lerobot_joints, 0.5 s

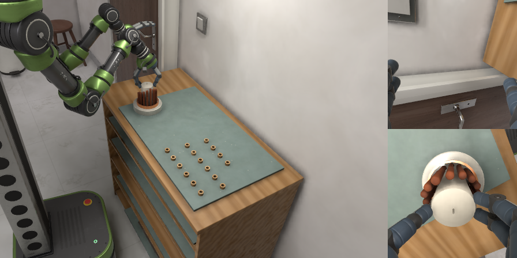R joints -43 22 96 -34 -94 -130, 512 101 1007, 1 0 -100, -96 29 0, 49, tips 0 -33 145, 12 33 146, -12 33 147. L joints 12 2 132 0 -106 0, 576 328 1125, 91 19 -38, -37 -8 -93, 126, tips 0 75 145, 12 -74 147, -12 -74 147. Torso joints 697. Base. Camera 166 -1184 1825, 33 70 -63, 92 -37 6
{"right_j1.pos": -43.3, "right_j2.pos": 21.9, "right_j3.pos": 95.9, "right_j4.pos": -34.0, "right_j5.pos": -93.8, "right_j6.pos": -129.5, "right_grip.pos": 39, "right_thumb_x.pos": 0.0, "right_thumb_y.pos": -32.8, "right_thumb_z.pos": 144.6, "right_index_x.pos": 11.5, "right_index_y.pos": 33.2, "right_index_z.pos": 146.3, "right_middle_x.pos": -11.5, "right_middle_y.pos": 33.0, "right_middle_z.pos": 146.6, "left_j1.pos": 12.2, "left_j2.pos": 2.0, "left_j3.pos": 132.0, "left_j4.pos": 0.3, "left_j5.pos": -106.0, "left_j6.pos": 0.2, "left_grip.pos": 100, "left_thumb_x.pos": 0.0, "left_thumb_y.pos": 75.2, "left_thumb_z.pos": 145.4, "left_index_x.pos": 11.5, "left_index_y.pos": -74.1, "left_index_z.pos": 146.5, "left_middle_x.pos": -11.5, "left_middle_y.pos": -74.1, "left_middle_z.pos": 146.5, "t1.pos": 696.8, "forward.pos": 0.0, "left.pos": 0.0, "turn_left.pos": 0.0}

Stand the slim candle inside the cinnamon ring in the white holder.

{"right_j1.pos": -43.3, "right_j2.pos": 21.6, "right_j3.pos": 95.0, "right_j4.pos": -34.0, "right_j5.pos": -92.7, "right_j6.pos": -128.9, "right_grip.pos": 24, "right_thumb_x.pos": 0.0, "right_thumb_y.pos": -26.8, "right_thumb_z.pos": 143.6, "right_index_x.pos": 11.5, "right_index_y.pos": 28.2, "right_index_z.pos": 145.3, "right_middle_x.pos": -11.5, "right_middle_y.pos": 28.1, "right_middle_z.pos": 145.6, "left_j1.pos": 12.2, "left_j2.pos": 2.1, "left_j3.pos": 132.0, "left_j4.pos": 0.3, "left_j5.pos": -106.0, "left_j6.pos": 0.2, "left_grip.pos": 100, "left_thumb_x.pos": 0.0, "left_thumb_y.pos": 75.2, "left_thumb_z.pos": 145.4, "left_index_x.pos": 11.5, "left_index_y.pos": -74.1, "left_index_z.pos": 146.5, "left_middle_x.pos": -11.5, "left_middle_y.pos": -74.1, "left_middle_z.pos": 146.5, "t1.pos": 696.9, "forward.pos": 0.0, "left.pos": 0.0, "turn_left.pos": 0.0}
